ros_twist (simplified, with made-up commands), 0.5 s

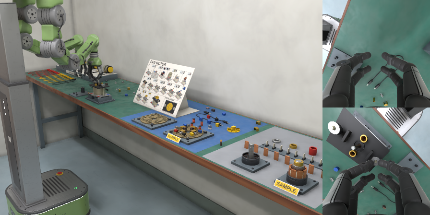R 429 26 132, -1 0 -100, -67 74 1, 8, tips 18 -12 146, 18 12 145, -18 11 145, -18 -11 145. L 463 318 108, 0 0 -100, 85 53 0, 23, tips 19 19 146, 18 -20 146, -18 -19 146, -18 19 146. Base. Camera -642 -2010 641, 60 74 -30, 78 -63 -2

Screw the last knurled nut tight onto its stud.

right_twist: {linear: {x: -0.027, y: 0.011, z: 0.000}, angular: {x: 0.00, y: -0.01, z: 1.66}}
right_gripper: {position: 0.012}
right_thumb: {thumb_x: 0.000, thumb_y: -0.009, thumb_z: 0.002}
right_index: {index_x: 0.000, index_y: 0.010, index_z: 0.004}
right_middle: {middle_x: 0.000, middle_y: 0.012, middle_z: 0.003}
right_ring: {ring_x: 0.000, ring_y: -0.011, ring_z: 0.005}
left_twist: {linear: {x: 0.000, y: 0.000, z: 0.000}, angular: {x: 0.00, y: 0.00, z: 0.00}}
left_gripper: {position: 0.023}
left_thumb: {thumb_x: 0.000, thumb_y: 0.000, thumb_z: 0.000}
left_index: {index_x: 0.000, index_y: 0.000, index_z: 0.000}
left_middle: {middle_x: 0.000, middle_y: 0.000, middle_z: 0.000}
left_ring: {ring_x: 0.000, ring_y: 0.000, ring_z: 0.000}
cmd_vel: {linear: {x: 0.000, y: 0.000}, angular: {z: 0.000}}
